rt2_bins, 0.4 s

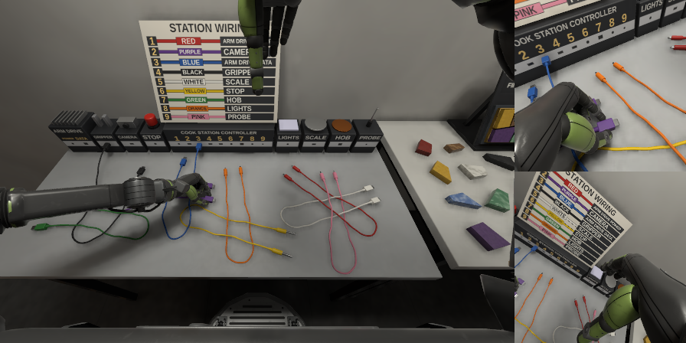R 427 1 1265, 0 0 -100, 100 0 0, 96, tips 15 -12 123, 21 106 124, 4 106 125, -13 107 122, -28 104 102. L 447 167 838, -6 -43 -90, -99 14 0, 7, tips 15 -30 125, 16 -61 126, 6 -44 74, -10 -40 66, -21 -39 59. Base. Head 0 51. Camera 99 2 1412, 62 0 -78, 0 -100 0

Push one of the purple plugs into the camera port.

0 128 128 128 128 128 128 0 128 128 128 128 128 128 128 128 128 128 128 128 128 128 128 128 128 138 128 128 128 255 130 114 121 130 141 121 128 128 126 128 128 126 128 128 126 128 128 128 128 128
